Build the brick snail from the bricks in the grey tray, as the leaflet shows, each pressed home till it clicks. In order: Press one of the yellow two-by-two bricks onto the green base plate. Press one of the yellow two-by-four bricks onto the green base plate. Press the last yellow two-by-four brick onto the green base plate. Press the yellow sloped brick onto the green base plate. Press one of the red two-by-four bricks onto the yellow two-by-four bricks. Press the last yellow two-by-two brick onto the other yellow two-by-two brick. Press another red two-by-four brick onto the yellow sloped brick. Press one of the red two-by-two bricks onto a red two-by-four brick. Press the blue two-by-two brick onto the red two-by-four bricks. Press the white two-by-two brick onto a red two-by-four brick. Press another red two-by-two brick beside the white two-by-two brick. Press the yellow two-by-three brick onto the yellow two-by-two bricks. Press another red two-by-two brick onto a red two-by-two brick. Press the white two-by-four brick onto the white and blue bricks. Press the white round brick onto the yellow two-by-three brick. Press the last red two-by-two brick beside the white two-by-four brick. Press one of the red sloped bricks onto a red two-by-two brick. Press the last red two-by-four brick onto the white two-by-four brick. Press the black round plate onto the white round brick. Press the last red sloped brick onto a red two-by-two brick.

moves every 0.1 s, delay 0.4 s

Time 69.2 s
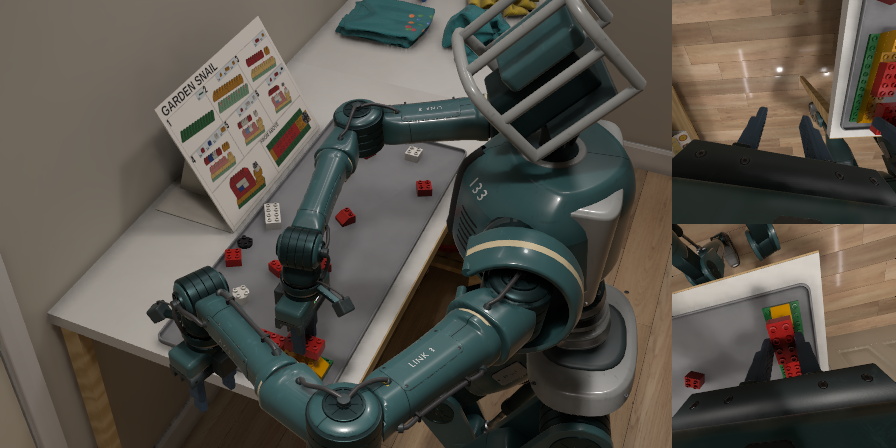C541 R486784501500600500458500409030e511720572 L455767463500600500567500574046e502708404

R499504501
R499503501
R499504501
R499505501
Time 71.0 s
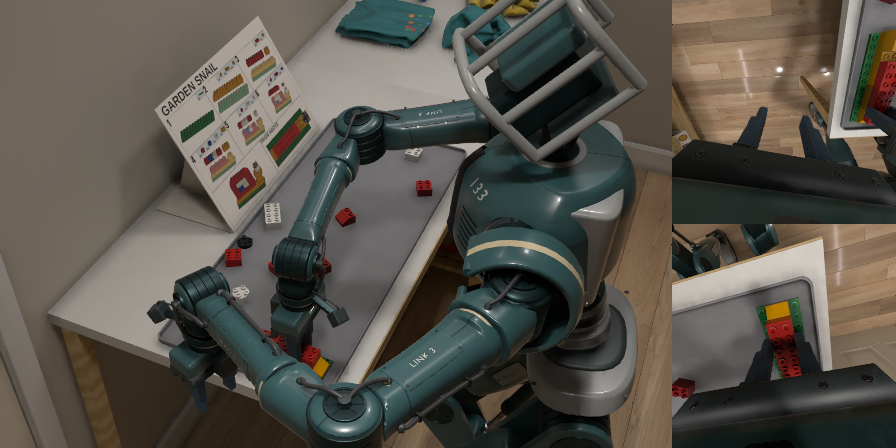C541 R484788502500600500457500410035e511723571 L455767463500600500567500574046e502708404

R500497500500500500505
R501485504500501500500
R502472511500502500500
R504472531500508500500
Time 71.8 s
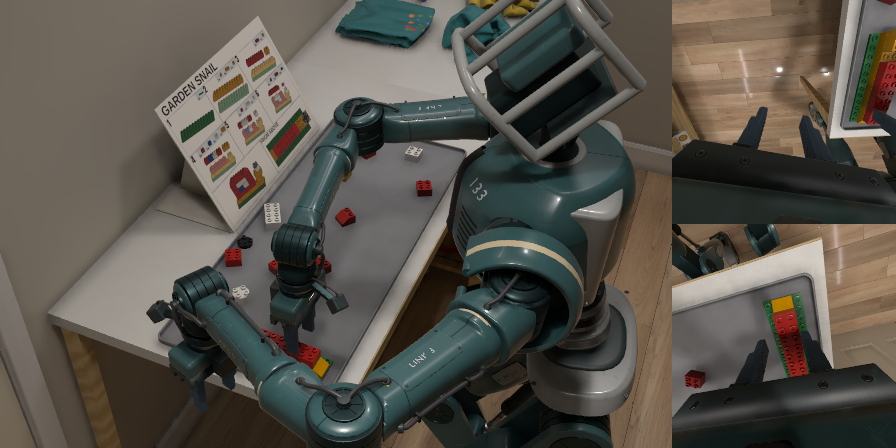C541 R485780508500600500453500412046e511718578 L455767463500600500567500574046e502708404

R509510566500517499500
R509515566500517499500
R508518562501516500500
R506520546501512500500
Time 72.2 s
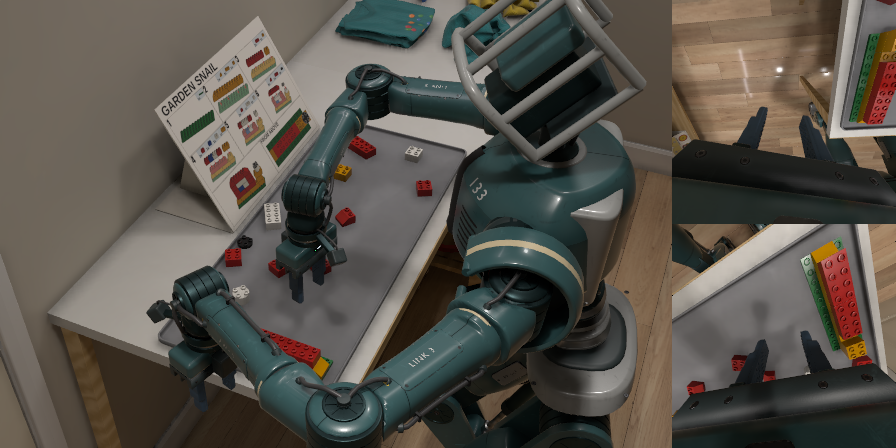C541 R488778535499600500433499426046e519717603 L455767463500600500567500574046e502708404

R504519529500507499500
R502513514500503499500
hold
hold
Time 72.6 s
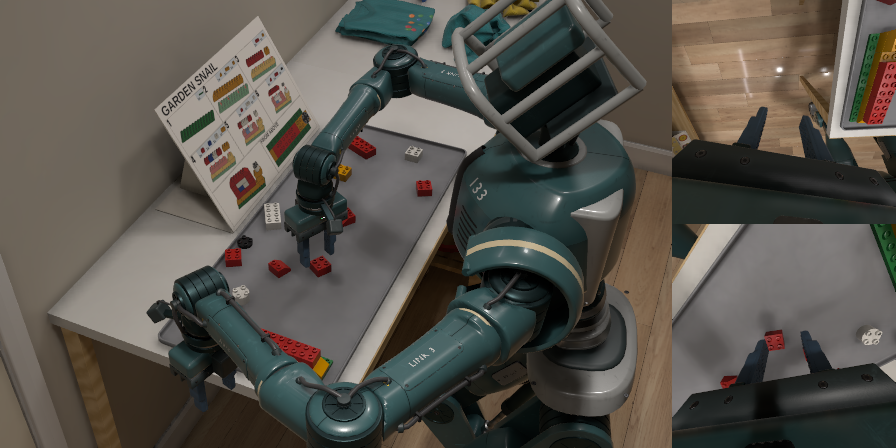C541 R492786561500600500418500443046e532720622 L455767463500600500567500574046e502708404

R500500500
R500502500
R500511499
R500520498
R500520499
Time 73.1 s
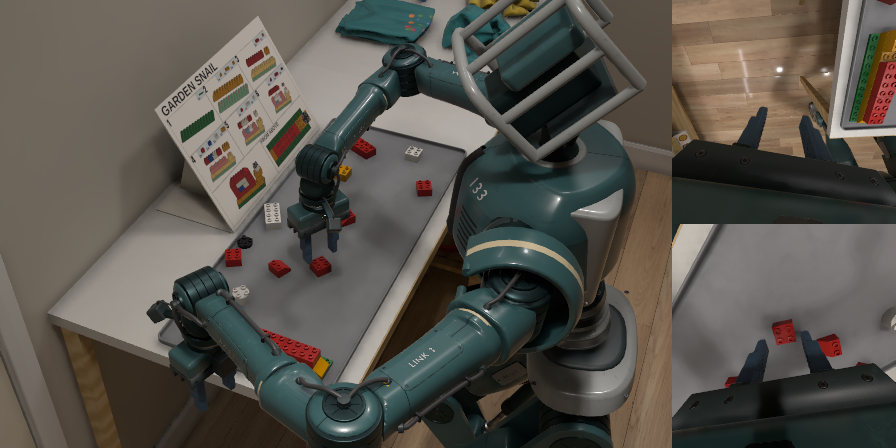C541 R492788563500600500417500444046e535721624 L455767463500600500567500574046e502708404

R500514500
hold
hold
R500500500
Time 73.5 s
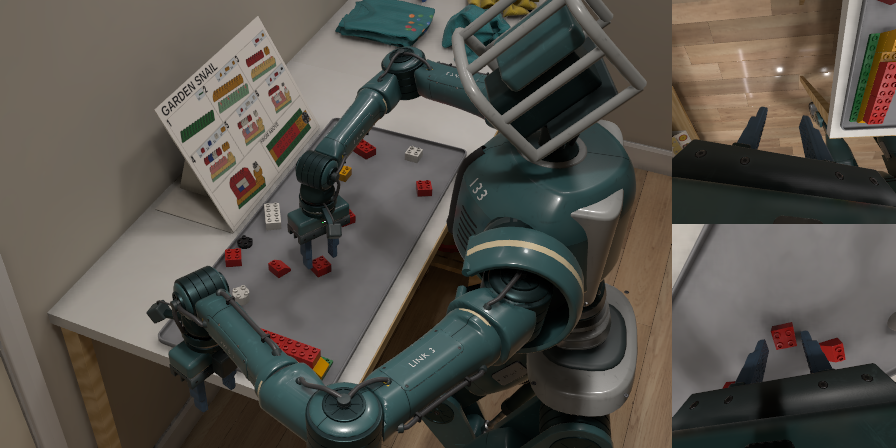C541 R492794563501600500417500444046e534724623 L455767463500600500567500574046e502708404

R500500500500500501473
R500501500
hold
hold
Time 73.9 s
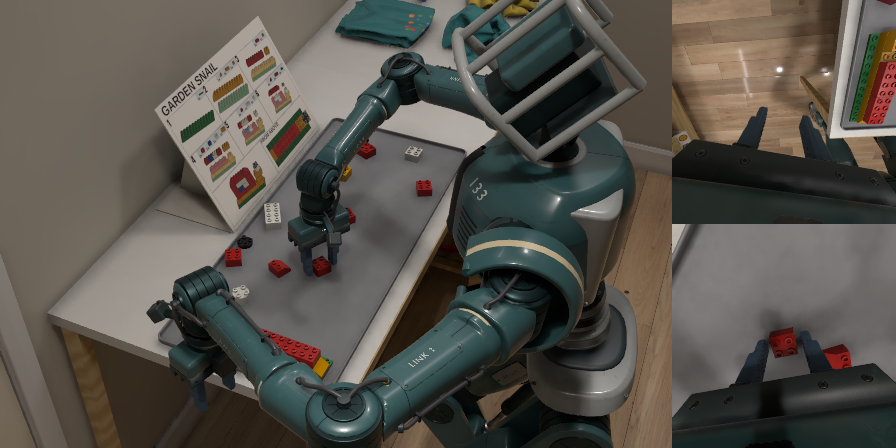C541 R492796563500600500417500444046e534725623 L455767463500600500567500574046e502708404

hold
hold
hold
hold
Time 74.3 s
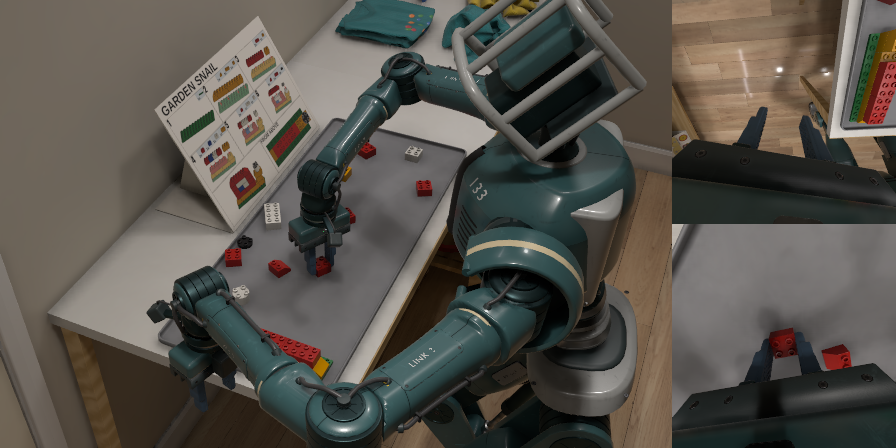C541 R492796563500600500417500444030e535725623 L455767463500600500567500574046e502708404

R499486494500499500500e495491497
R499472485500497499500e489485492
R497467467500492500500e479483481
R496471450500487500500e471489468
R495476440500485500500e467493457
R495482436500484500500e468494451
R495489436500484500500
